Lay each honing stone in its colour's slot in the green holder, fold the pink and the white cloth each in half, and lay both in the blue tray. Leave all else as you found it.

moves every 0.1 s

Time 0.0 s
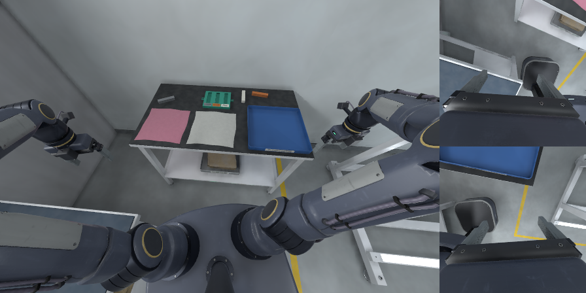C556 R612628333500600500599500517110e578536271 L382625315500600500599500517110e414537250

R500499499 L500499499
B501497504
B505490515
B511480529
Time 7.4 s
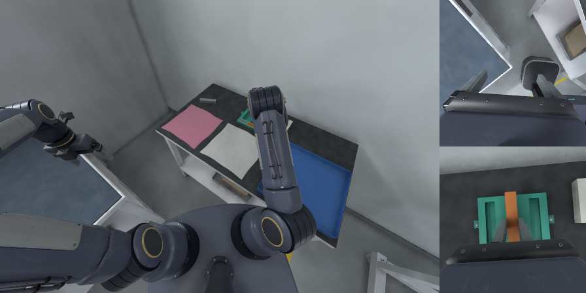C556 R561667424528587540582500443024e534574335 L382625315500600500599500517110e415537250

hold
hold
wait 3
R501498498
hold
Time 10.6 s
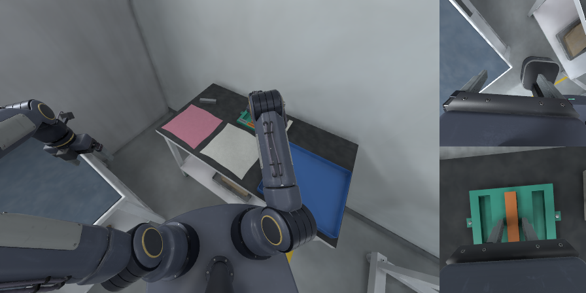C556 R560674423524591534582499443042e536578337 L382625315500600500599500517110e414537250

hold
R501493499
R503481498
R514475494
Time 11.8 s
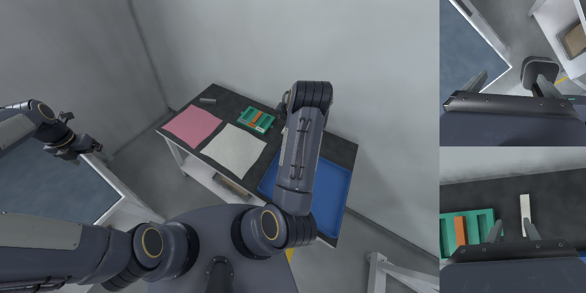C556 R597663409525591534581500441046e560565329 L382625315500600500599500517110e414537250

R524511489
R510512495
R503507498
hold
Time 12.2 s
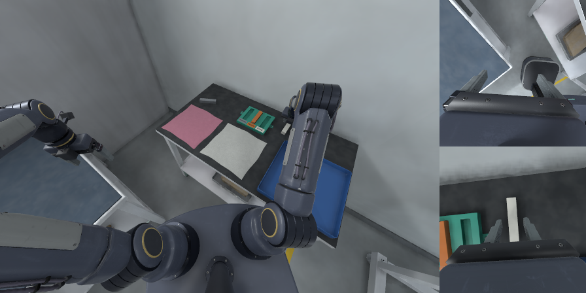C556 R606667405525591534581500441046e565566329 L382625315500600500599500517110e414537250

hold
hold
R501508500
R501517501
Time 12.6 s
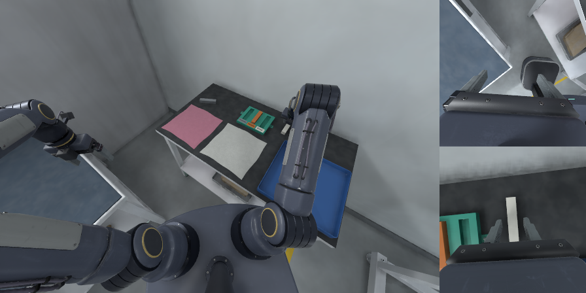C556 R607670405525591534580500441046e565567330 L382625315500600500599500517110e414537250

R501520501
R501517501501500500500
R501510500
hold
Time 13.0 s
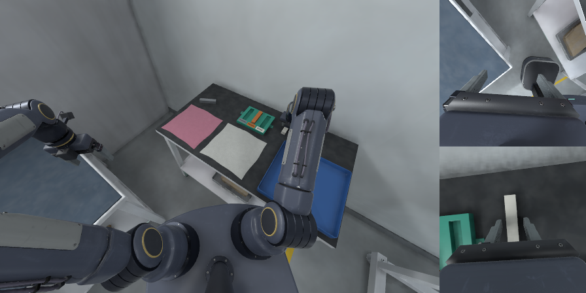C556 R607676406525591534580500441046e566572332 L382625315500600500599500517110e414537250

hold
R499499499500500500460
R499499499500500500460
R500499499500500500460
hold
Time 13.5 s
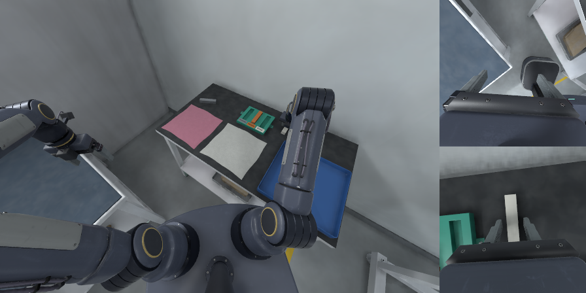C556 R607676406525591534580500441046e566572332 L382625315500600500599500517110e414537250

hold
R500499500500500500466
hold
hold
R500497499
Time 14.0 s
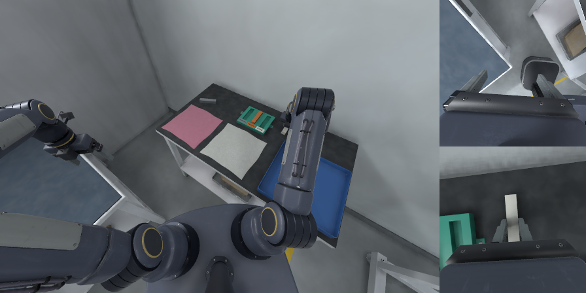C556 R607676406525591534580500441024e566572332 L382625315500600500599500517110e414537250

R500487499
R498474500
R487467503501500500500
R473468507502500499500
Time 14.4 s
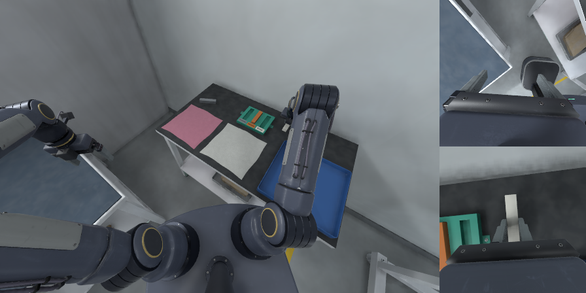C556 R605667407525591534581500441024e564567329 L382625315500600500599500517110e414537250

R461478512502500498500
R453490515502499498500
R452498516503499498500
R455502514503499498500
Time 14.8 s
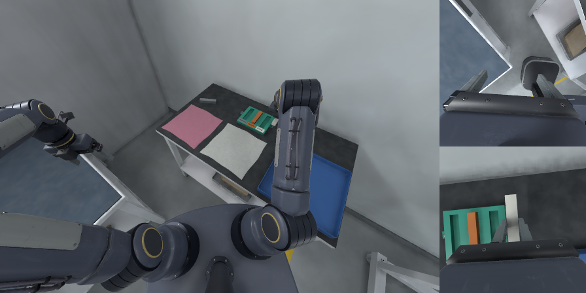C556 R589662412527589537581500441024e550564330 L382625315500600500599500517110e414537250

R464506510
R474509507501499499500
R487514503
R495517501
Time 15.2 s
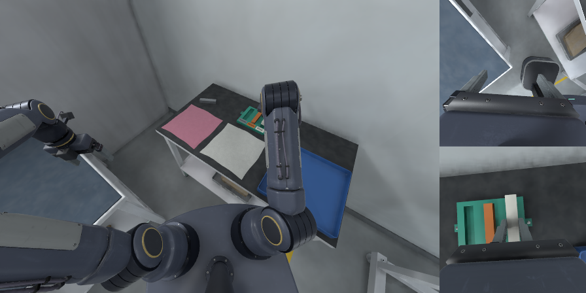C556 R575665416528588539582500442024e541568332 L382625315500600500599500517110e414537250

R500511499
R501503499
hold
hold
R500500499
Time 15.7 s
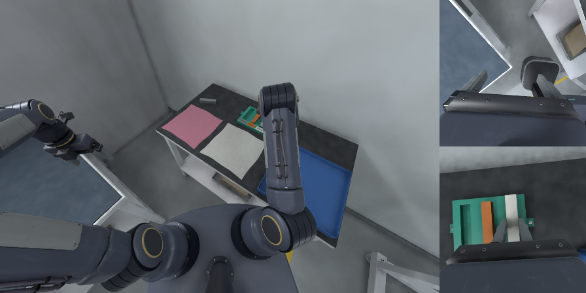C556 R575669416528588539582500442024e541570333 L382625315500600500599500517110e414537250

R500501499
R500503499501500500500
R499504499
R499504498
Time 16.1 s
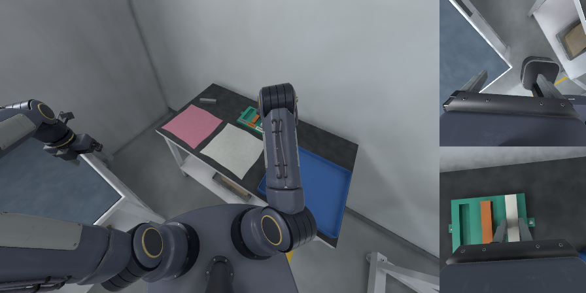C556 R574671416528587540582500442024e541571334 L382625315500600500599500517110e414537250

R499502497
R498500496
R499501497498500501500
R500503499496500503500
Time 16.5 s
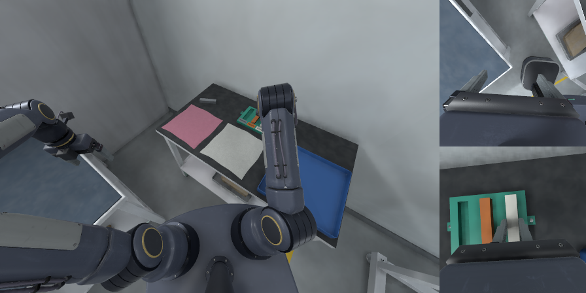C556 R574672415528588539582500442024e540571334 L382625315500600500599500517110e414537250

R501504500496500503500
R501504500497500502500
R501502500
hold
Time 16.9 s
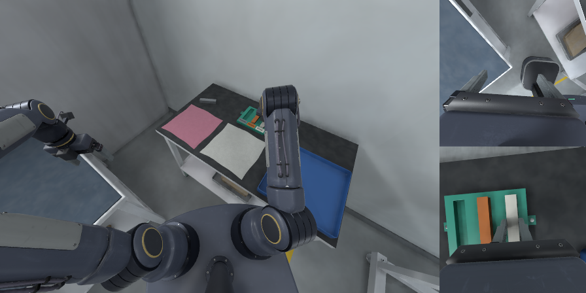C556 R574674415525590535582500442024e544573335 L382625315500600500599500517110e414537250

hold
R501500500500500500518
hold
hold
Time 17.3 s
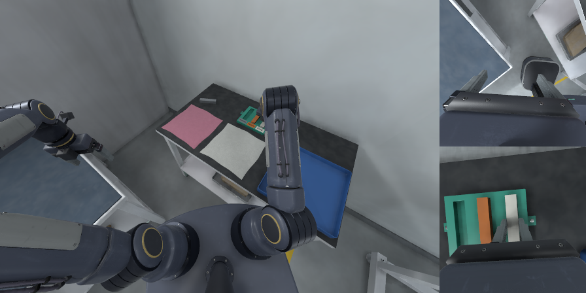C556 R574674416525591535582500442028e544573335 L382625315500600500599500517110e414537250

hold
hold
hold
R499492498500498501500 L502501504501501500460
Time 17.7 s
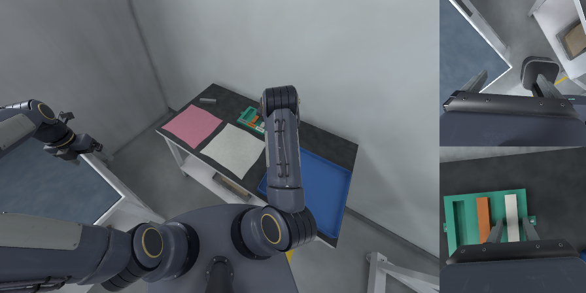C556 R574674416524591535582500443042e544573335 L382625315500600500599500517110e414537250

R497479495500495501500 L505506513504503501460
R493471489498488501500 L508510523507506501460
R486475481496478502500 L511513529509507501500
R483482475494470502500 L512514532510508501500
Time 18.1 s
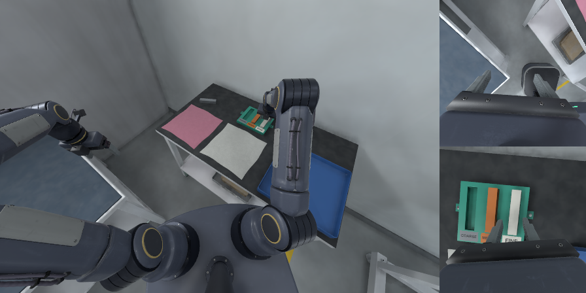C556 R571665411516592536591500459042e550563329 L385629324499600508599500510095e413538254

R481486473494467502500 L513516536511509501472
R481488472493467502500 L514517539512509500500
R481490472493468501500 L514517539512509500500
R481491471493467500500 L514517540512510500500
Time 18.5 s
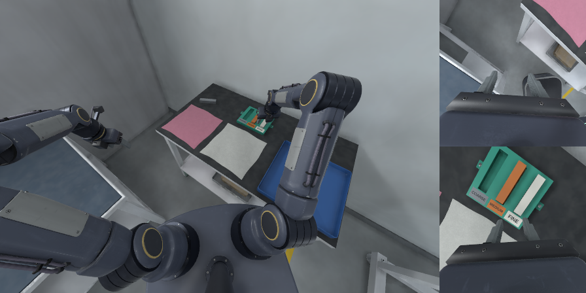C556 R561659398497596529599500512042e562555320 L392638343501597526600500495067e410540261

R481491470493467499500 L514516539512510499500
R483491471493467498500 L515516539512509498500
R483491472494467497500 L514516538512509498500
R483491471494467496500 L515516539512510498500
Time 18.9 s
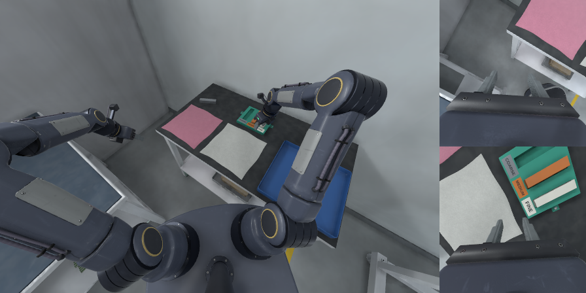C556 R554655386489598516581499558042e568552314 L398645360509591541598500480067e405546271

R484490471495468496500 L515516539512510498500
R484490470495468496500 L515516538512509497500
R485491471496468495500 L514515537512509497500
R485490472497467494500 L514515536511509496500
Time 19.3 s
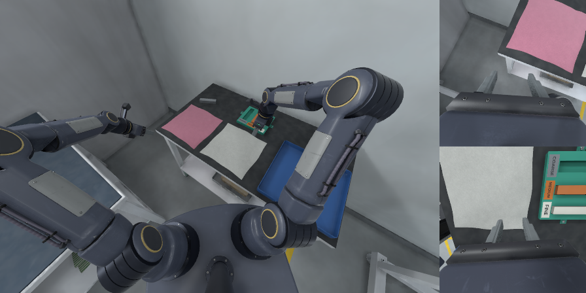C556 R547651374492600505545499589042e569548309 L404652377519582554594500467067e398556280

R485490472497467493500 L513513532509508496500
R486491474498470494500 L511511528508507497500
R489493478499475495500 L509508523507505498500
R493495485499482497500 L506506515505503498500
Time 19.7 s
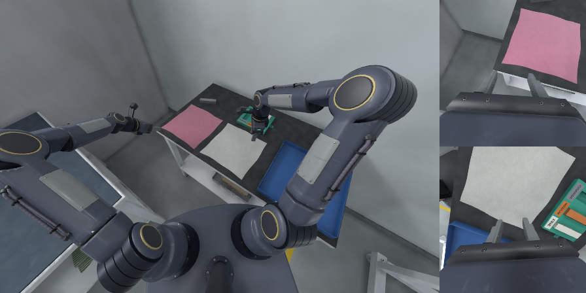C556 R542648364499600501505499600042e568545304 L409657388528576559591500458067e391569287

R497497493499492498500 L503502506503502499500
hold
hold
hold
hold
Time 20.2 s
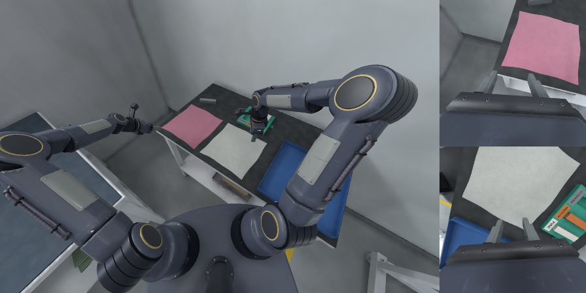C556 R541648363500600500501500600042e568544304 L409658389529574560590500457067e389571288

hold
L501498498
hold
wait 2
B501501498
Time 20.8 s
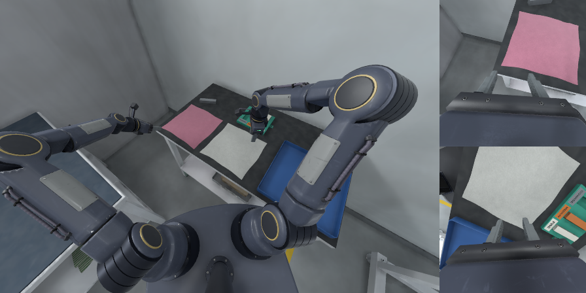C556 R541648363500600500501500600042e568544304 L409657389529574560590500457067e390571287

B503505489
B506511476
B509518463
B512523452
